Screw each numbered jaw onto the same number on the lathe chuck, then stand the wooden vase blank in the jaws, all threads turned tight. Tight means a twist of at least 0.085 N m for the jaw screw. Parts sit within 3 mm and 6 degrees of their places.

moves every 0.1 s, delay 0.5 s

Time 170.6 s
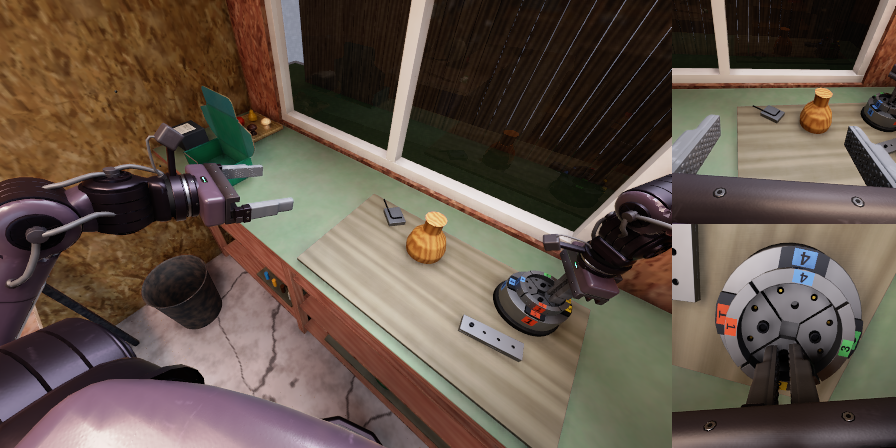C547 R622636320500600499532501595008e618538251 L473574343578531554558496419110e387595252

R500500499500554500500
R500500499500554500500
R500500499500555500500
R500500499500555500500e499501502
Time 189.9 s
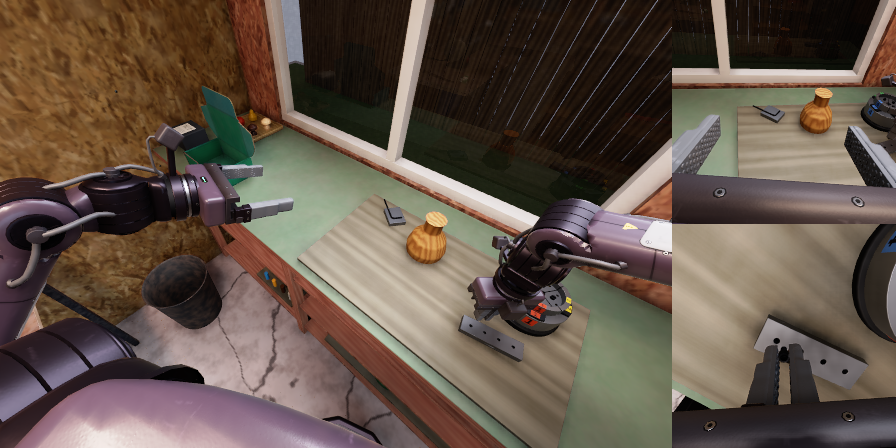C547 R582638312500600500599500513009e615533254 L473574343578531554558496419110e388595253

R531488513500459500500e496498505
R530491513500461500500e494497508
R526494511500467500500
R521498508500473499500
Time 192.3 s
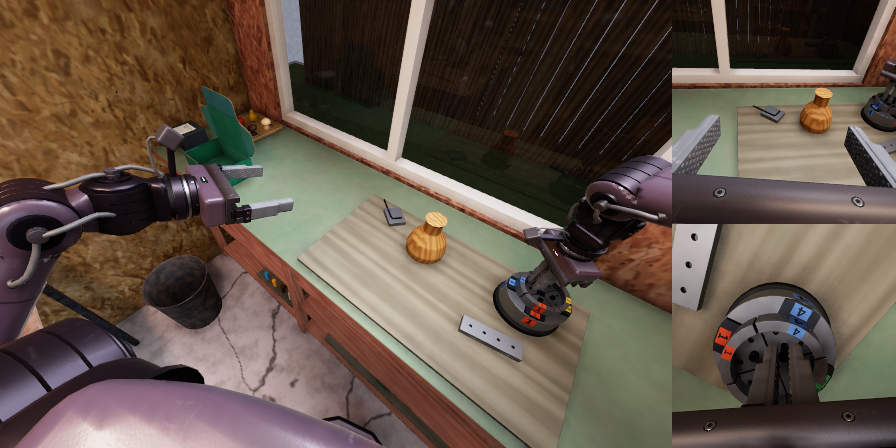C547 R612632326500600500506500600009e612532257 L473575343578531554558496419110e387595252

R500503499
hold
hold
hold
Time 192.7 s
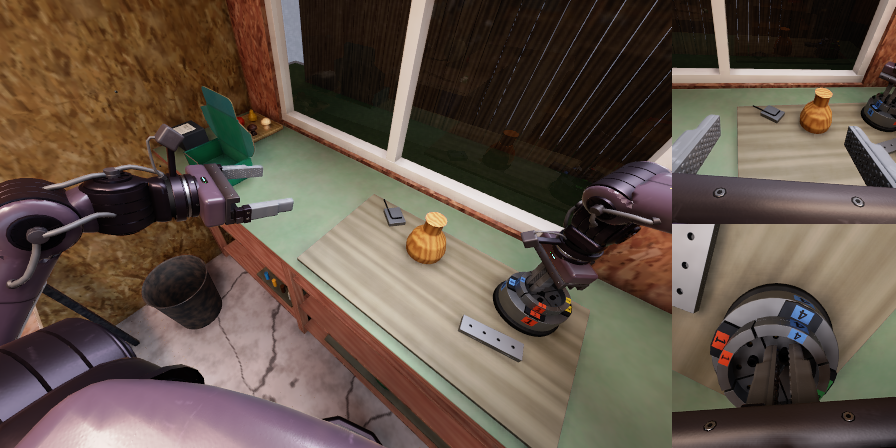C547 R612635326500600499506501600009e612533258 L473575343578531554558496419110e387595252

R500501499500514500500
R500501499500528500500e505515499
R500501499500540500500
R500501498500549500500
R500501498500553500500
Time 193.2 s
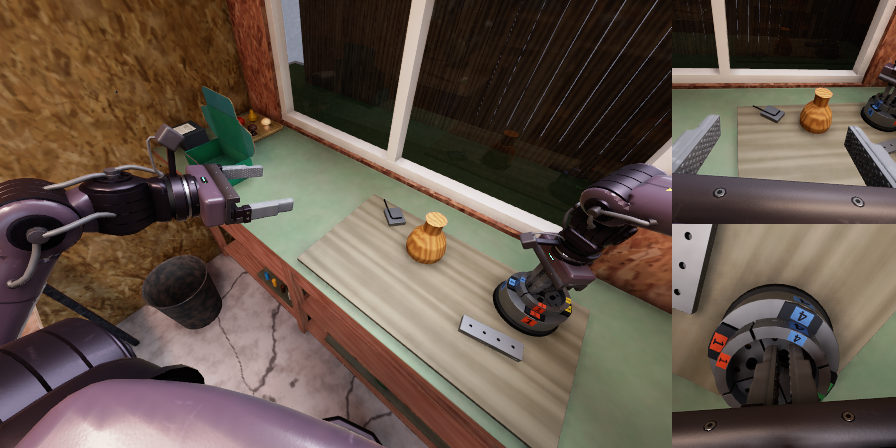C547 R613636326500600500506500600009e612534258 L473575343578531554558496419110e388595252

R500501498500553500500e502508499
R500501498500553500500
R500501498500553500500
R500501498500553500500
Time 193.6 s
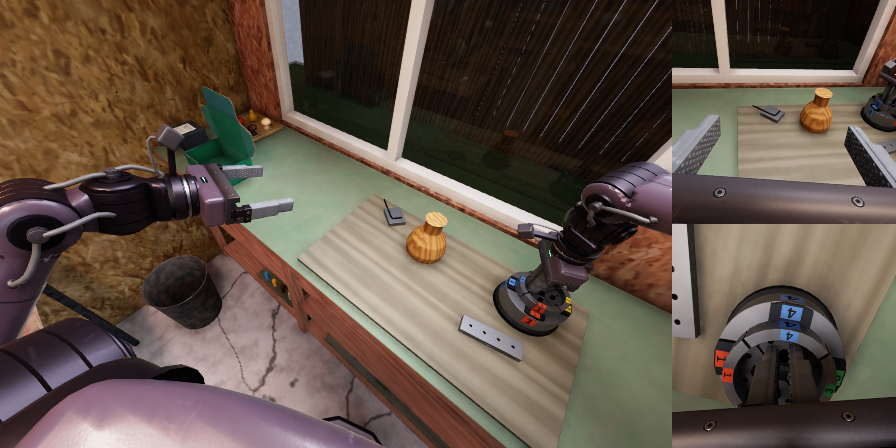C547 R612635326500600499542501591008e614538257 L473575343578531554558496419110e387595252

R500501498500553500500e500508502
R500501498500554500500e499501502
R500501498500554500500e498499503
R500501498499553500500
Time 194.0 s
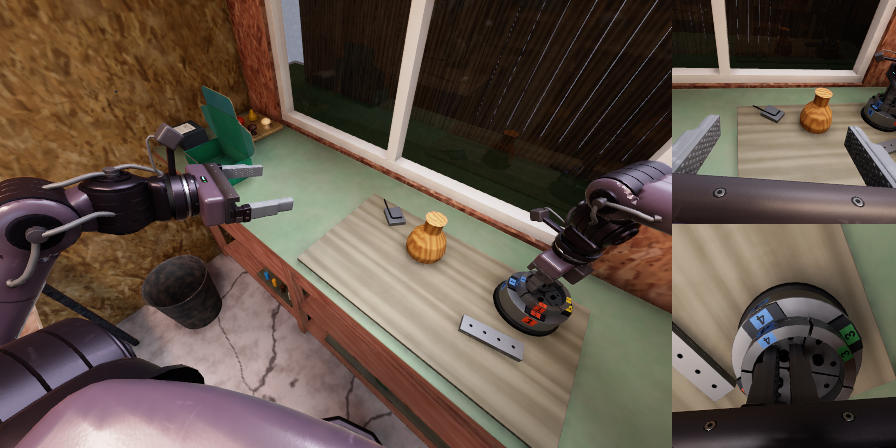C547 R613635326499600500594501533008e615541256 L473574343578531554558496419110e387595253

R500501498499553500500e498501503
R500501499500553500500
R500501499500553500500e498500503
R500501499499554500500
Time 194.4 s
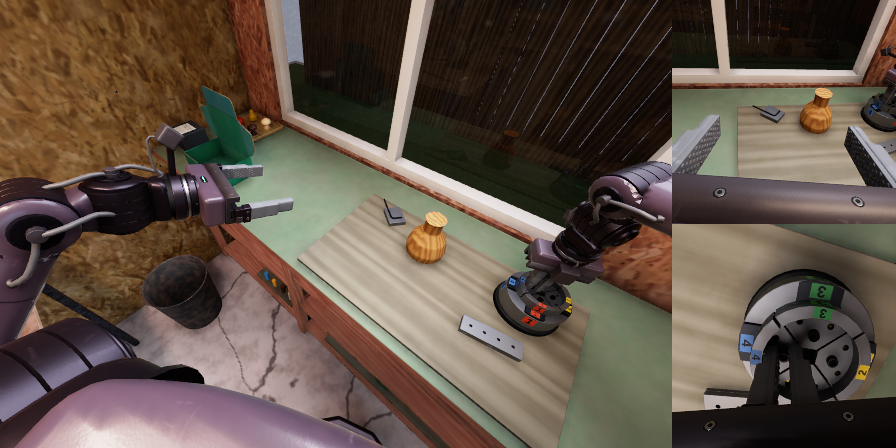C547 R613635326499600501584501446008e616544255 L473574343578531554558496419110e387595252

R500501499499553500500e498500503
R500501499500553500500e498499503
R500501499500552500500e498499503
R500501499500545500500
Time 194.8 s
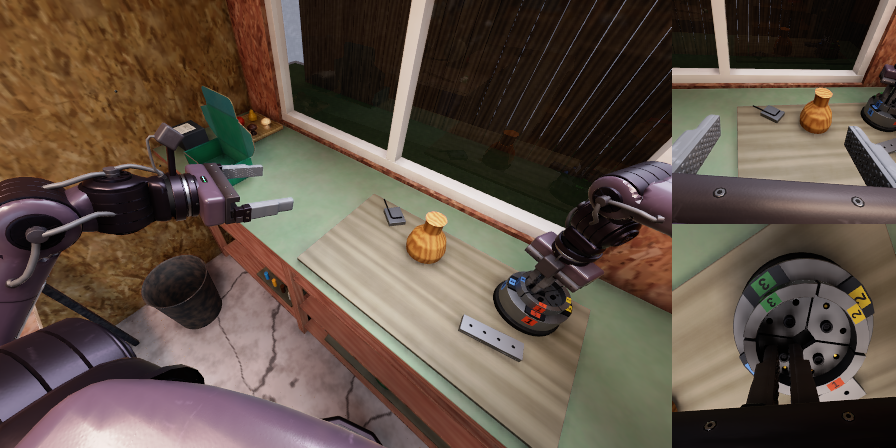C547 R613635326500600501520501402008e616544255 L473574343578531554558496419110e387595253

R500501499500534500500e499503502
R500501499500519500500
hold
hold
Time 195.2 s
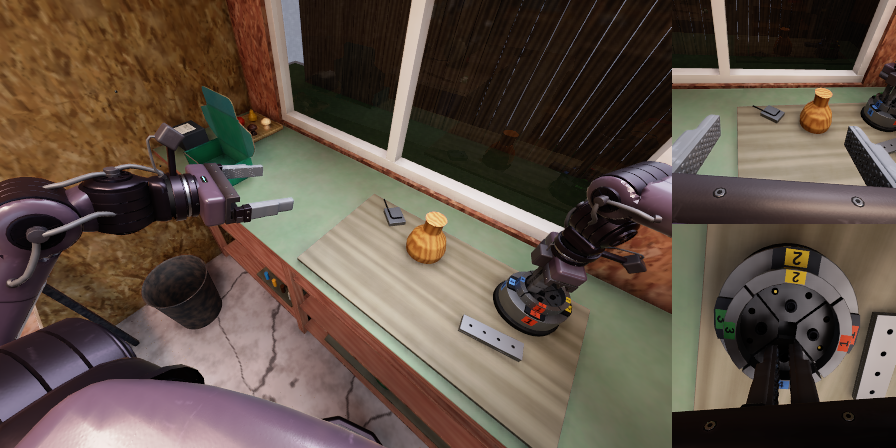C547 R613636326500600500452500412008e616544256 L473574343578531554558496419110e387595253

R500500499
hold
hold
hold
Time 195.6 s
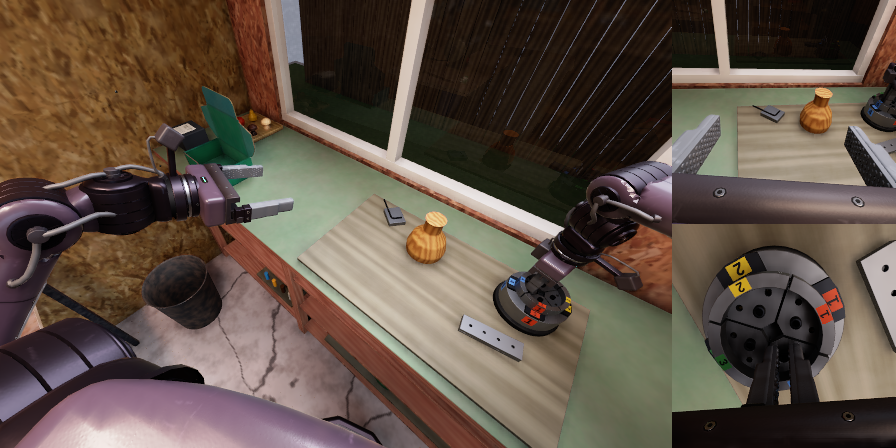C547 R613636326501600500415500447008e616544256 L473575343578531554558496419110e387595253

R500499499
hold
hold
hold
R500499499500500500510
R500499499500500500505
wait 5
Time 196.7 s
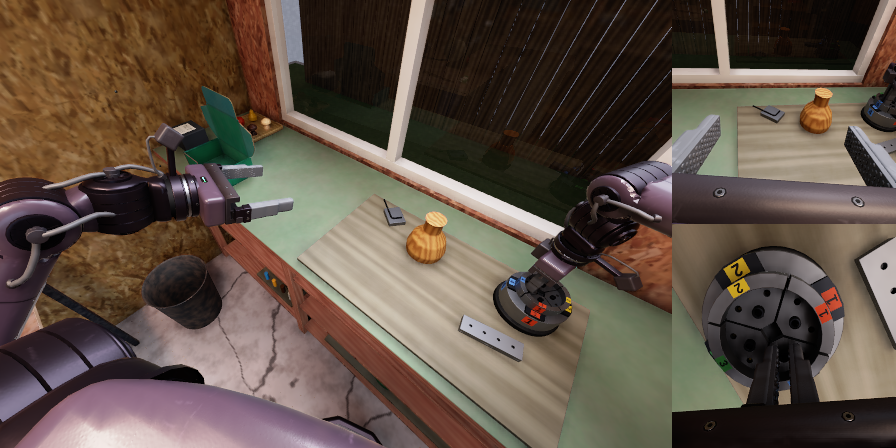C547 R613636326500600500415500447008e616544256 L473574343578531554558496419110e387595252

R500497498500492500500
R500494499500479500503
R500491499500465500500
R499491499500453500500
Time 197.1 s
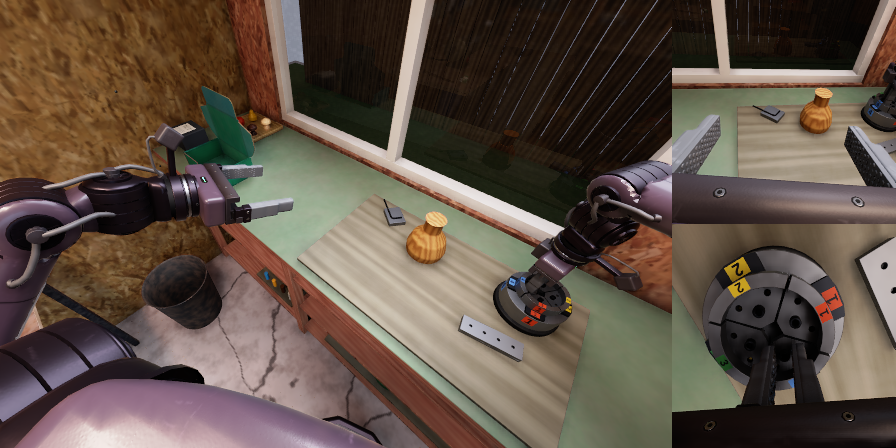C547 R613635326500600500415500447013e616544256 L473575343578531554558496419110e387595252

R500494499500447500500e496487502
R500496499501445500500e496487502
R500498499500445500500e496490502
R501499498500445500500
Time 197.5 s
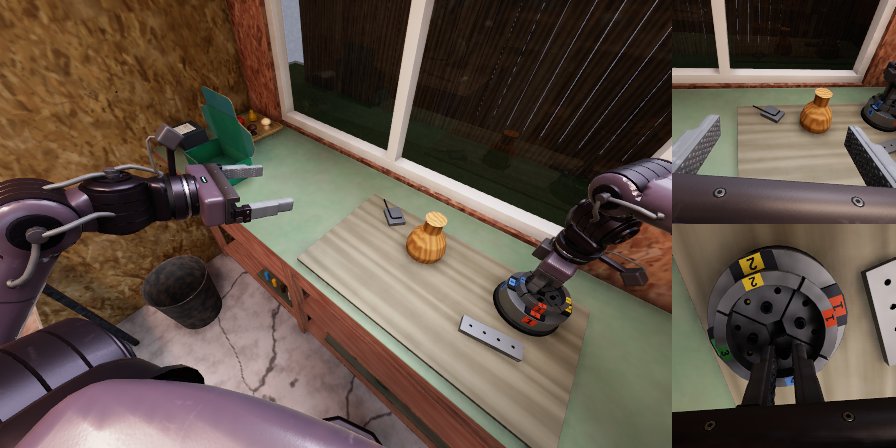C547 R613634326500600500429500430013e616543256 L473575343578531554558496419110e387595252

R501499499500445501500
R500499499500445500500e497496502
R500500498501445500500e500502501
R501500498500445500500
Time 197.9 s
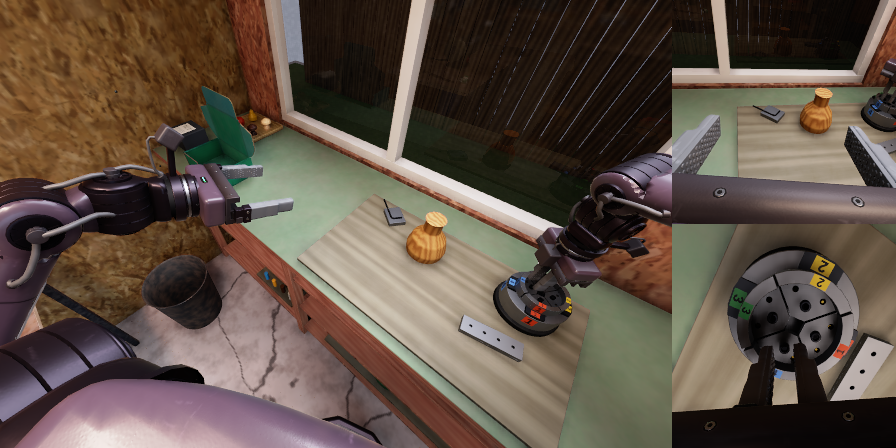C547 R613632326501600500512500401016e614537256 L473575343578531554558496419110e387595252

R501499498500445500500e499501502
R500499499500445500500e500503501
R501500499500445500500
R501500499500444500500e499502502
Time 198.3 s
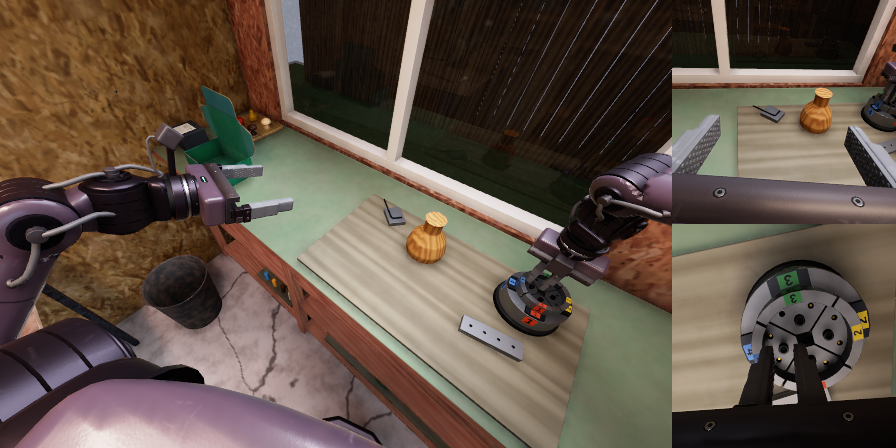C547 R613631326500600500575500434016e614535256 L473574343578531554558496419110e387595252

R500504499500444501500
R499510498500445501500e499507504
R498510499500452500500e498506505
R499506499500462500484e499505503
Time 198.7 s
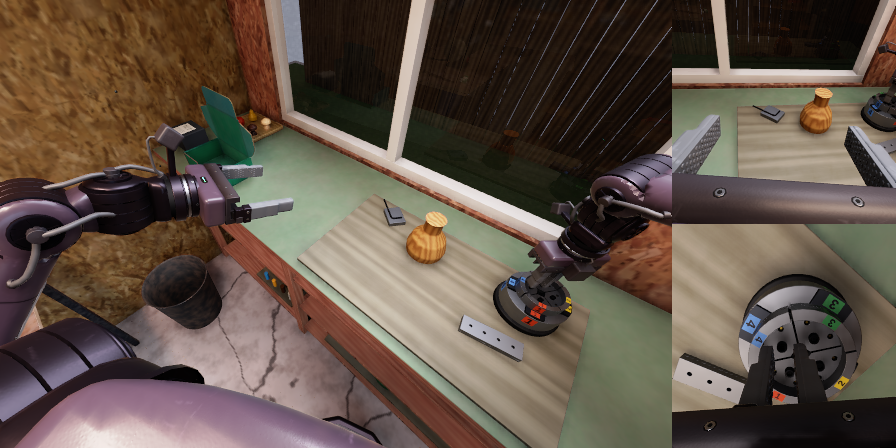C547 R613632326500600500599500512016e614535256 L473575343578531554558496419110e387595252

R499502499501476500500e500505502
hold
R499499499500498500500
R499499499
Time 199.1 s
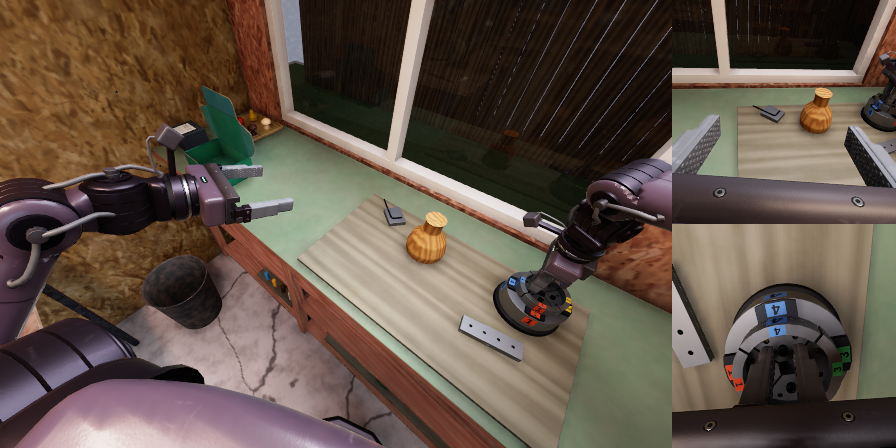C547 R613635326499600499558501582016e614536257 L473575343578531554558496419110e387595252

hold
hold
R499499499500509500500
R499499499500522500500
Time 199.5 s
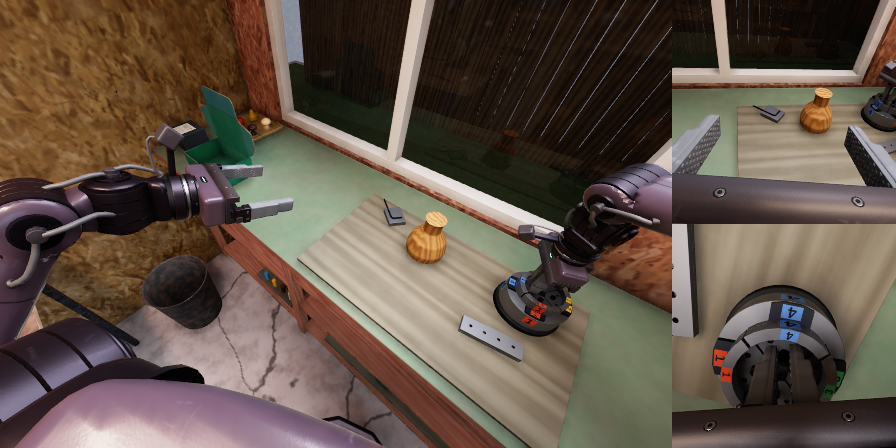C547 R613636326500600500532500595009e614537257 L473574343578531554558496419110e387595252

R500499499500536500500
R500499499500548500500
R500499499500554500500
R500499499500554500500
R500499499500554500500
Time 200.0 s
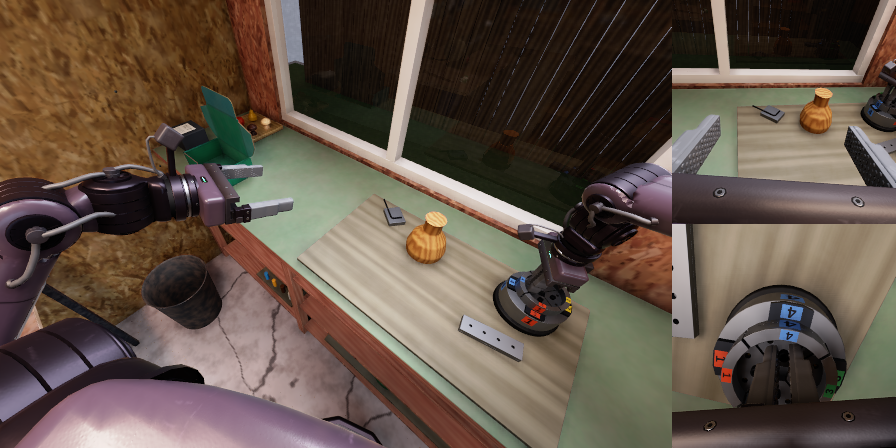C547 R612636326500600500537500593009e614538257 L473574343578531554558496419110e387595252

R500499499500555500500e500504501
R500499499500555500500
R500499499500554500500e499498501
R500499499500555500500
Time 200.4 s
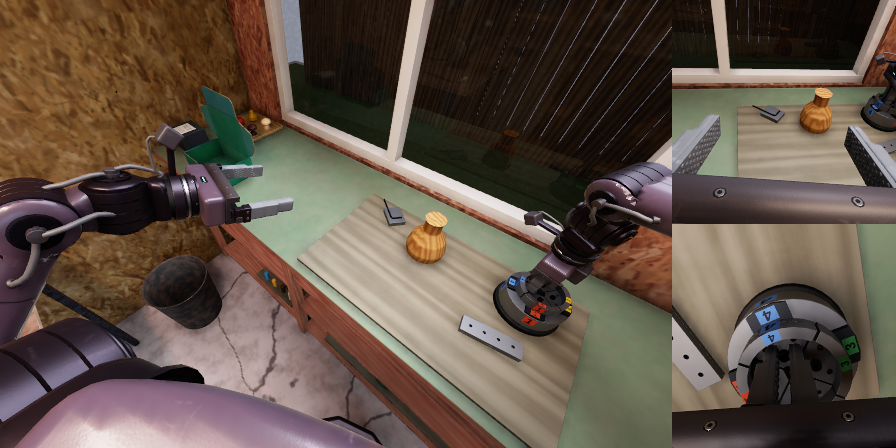C547 R613636326500600500591500541009e616543256 L473574343578531554558496419110e387595252

R500499499500555500500e499499501
R500499499501555500500
R500499499500555500500e498499503
R501499499500555500500
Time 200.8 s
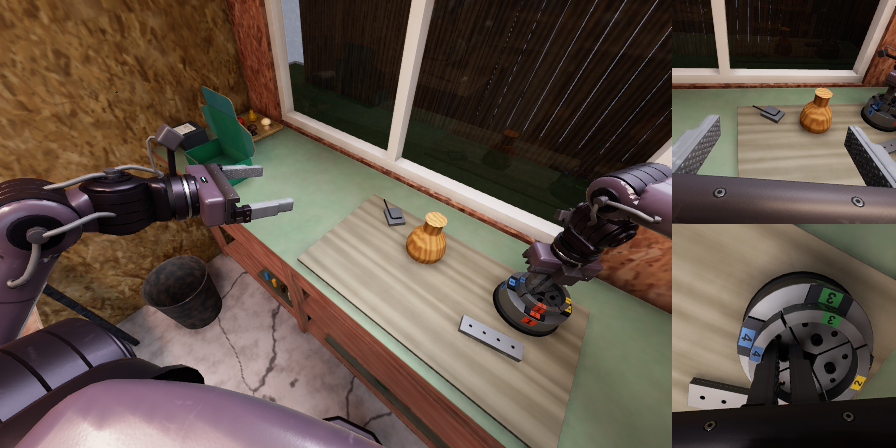C547 R612636326500600500595500470009e616545255 L473575343578531554558496419110e387595252

R501499499500554500500e497498504
R501499499500554500500
R501499499500555499500e498500503
R501499498500550500500e498498503
